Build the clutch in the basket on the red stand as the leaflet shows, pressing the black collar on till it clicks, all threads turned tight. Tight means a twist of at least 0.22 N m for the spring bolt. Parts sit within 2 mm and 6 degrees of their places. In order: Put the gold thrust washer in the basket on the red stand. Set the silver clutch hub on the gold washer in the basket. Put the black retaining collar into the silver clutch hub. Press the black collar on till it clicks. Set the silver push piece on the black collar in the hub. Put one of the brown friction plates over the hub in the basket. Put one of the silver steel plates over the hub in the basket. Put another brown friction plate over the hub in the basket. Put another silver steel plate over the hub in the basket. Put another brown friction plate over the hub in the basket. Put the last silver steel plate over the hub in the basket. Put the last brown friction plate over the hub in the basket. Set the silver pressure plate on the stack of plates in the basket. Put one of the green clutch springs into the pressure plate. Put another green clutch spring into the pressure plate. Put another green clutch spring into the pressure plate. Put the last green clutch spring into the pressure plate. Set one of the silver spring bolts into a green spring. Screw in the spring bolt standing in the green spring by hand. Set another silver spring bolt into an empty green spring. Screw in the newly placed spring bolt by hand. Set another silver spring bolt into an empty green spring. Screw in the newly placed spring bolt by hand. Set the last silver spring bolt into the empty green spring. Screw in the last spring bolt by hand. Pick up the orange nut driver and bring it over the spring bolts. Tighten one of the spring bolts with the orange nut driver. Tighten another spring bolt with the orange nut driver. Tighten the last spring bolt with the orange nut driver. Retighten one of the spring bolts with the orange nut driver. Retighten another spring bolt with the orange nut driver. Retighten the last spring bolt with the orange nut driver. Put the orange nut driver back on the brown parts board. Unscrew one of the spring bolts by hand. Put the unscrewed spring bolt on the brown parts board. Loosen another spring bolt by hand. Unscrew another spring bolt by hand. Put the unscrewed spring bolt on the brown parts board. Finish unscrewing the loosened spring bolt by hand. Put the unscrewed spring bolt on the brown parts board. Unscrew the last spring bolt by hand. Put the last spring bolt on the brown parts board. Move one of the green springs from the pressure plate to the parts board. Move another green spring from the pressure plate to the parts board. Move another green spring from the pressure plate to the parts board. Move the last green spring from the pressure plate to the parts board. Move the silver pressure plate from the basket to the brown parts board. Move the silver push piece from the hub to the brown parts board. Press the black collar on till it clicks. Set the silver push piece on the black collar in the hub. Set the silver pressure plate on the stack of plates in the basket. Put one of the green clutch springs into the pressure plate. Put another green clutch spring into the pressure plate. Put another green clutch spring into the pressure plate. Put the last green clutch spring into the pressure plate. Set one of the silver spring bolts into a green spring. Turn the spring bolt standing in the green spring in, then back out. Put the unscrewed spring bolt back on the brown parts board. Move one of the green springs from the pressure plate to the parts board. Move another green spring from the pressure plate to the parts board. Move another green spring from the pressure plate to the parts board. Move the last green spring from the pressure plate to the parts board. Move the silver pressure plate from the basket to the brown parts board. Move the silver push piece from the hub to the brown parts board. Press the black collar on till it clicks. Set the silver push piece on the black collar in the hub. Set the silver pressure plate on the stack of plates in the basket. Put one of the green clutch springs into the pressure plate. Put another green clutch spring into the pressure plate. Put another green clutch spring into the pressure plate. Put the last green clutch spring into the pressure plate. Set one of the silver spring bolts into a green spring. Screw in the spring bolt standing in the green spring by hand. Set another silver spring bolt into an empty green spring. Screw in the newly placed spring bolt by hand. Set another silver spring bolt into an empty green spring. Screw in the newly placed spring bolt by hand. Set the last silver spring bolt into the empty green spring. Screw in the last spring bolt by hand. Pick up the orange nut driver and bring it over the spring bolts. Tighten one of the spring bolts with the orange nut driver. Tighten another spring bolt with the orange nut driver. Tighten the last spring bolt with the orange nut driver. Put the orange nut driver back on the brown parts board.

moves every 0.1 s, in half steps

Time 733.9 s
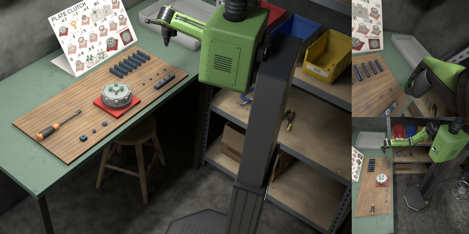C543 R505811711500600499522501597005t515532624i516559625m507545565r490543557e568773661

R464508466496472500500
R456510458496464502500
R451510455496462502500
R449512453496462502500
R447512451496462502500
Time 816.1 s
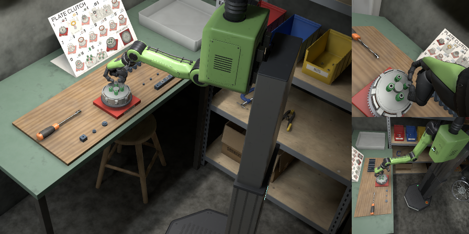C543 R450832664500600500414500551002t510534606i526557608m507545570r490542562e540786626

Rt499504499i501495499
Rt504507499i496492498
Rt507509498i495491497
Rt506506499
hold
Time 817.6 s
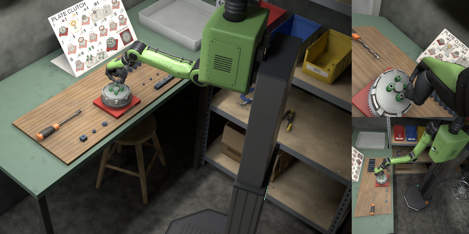C543 R450832664500600500414500551002t519534606i518557608m507545570r490542562e540786626

Rt498498500i502503500
Rt494499500i506500500
Rt490501501i508497500
Rt491502501
Rt496503500i502496499
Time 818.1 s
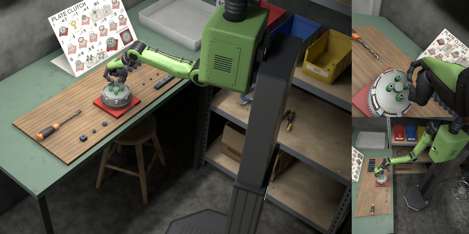C543 R450832664500600500414500551002t509534607i527556608m507545570r490542562e540786626

Rt502506498i498493498
Rt506509497i495491497
Rt507506498
hold
hold
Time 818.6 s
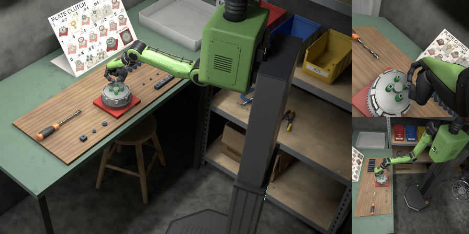C543 R450832664500600500414500551000t511537607i524553609m507545570r490542562e540786626

Rt507506497
Ri497493495
Rt507506497i496493495
Rt508506496
hold
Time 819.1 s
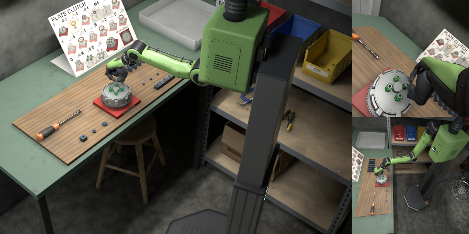C543 R450832665500600500414500551000t514536606i519554608m507545570r490542562e540786626

Rt507506496i500494496
Rt504498500i499501500
Rt504498500i499504500
Rt504497500i499506500
Rt501498500i501504500
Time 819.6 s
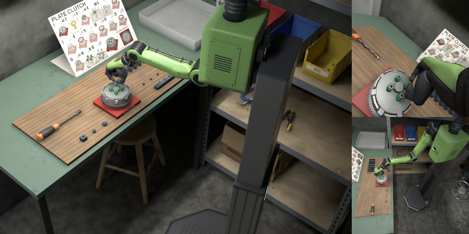C543 R450832664500600500414500551003t518533606i518558608m507545570r490542562e540786626

Rt496499500i504502500
Rt492500500i508498500
R500500502t491501500i508497500
Rt494502500i504496500
Rt499505500i499494499
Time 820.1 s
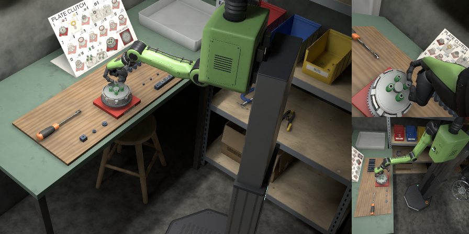C543 R450832664500600500414500551001t509534606i527556608m507545570r490542562e540786626

Rt504508498i495491497
R500500500t506509497i495491496
Rt506505498i496494497
Rt507505498
hold
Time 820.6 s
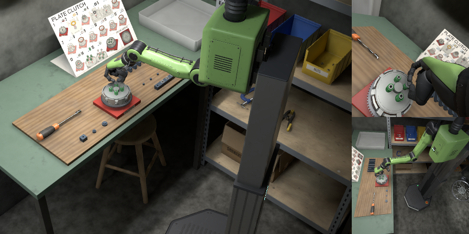C543 R450832664500600500414500551000t512536607i524553609m507545570r490542562e540786626

Rt506506497
Rt505507496i497493495
Rt506507496
hold
Rt506508496i500493496
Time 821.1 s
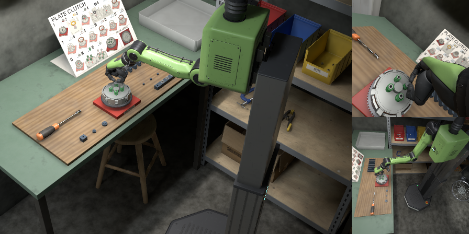C543 R450832664500600500414500551000t516535607i519554609m507545570r490542562e540786626

hold
Rt502499499i499502499
Rt502498499i499505499
Rt501497499
Rt497498500i502503500
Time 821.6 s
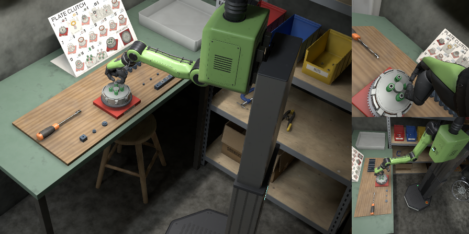C543 R450833664500600500414500551004t519533606i518559608m507545570r490542562e540786626

Rt493500500i506500500
Rt491501500i509497500
Rt492502500i506496500
Rt497504500i501495500
Rt503507499i497493498
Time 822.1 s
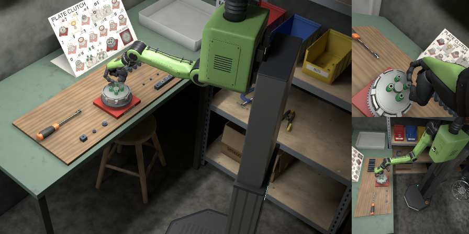C543 R450833664500600500414500551000t509535606i526554608m507545570r490542562e540786626

Rt506509498i495491497
Rt507506498i496493497
hold
hold
Rt507505497
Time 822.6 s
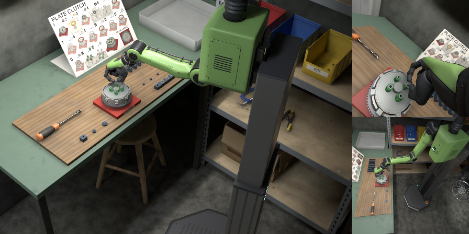C543 R450832664500600500414500551000t511537607i525553609m507545570r490542562e540786626

Rt507506496i496493495
Rt508506496
hold
Rt506508496i499493495
hold
